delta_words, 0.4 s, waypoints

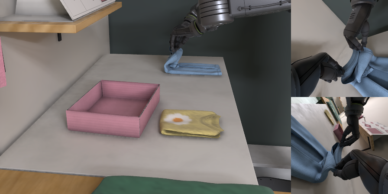R 139 341 1468, -40 92 -1, -45 -20 -87, 0, tips 13 32 105, 18 44 106, 5 44 106, -11 38 102, -23 40 91. L 123 325 1358, -32 94 13, 77 34 -53, 0, tips 13 -41 103, 19 -44 106, 3 -43 107, -11 -39 102, -23 -39 92. Base. Camera 429, 0 37 93, 100 1 0

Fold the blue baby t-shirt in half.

R right 1 tipaway 0t506541474i497476487m499487492r500500500l500500500 L right 0 tipaway 0t501486493i498514494m501508496r500500500l500500500 B423490502
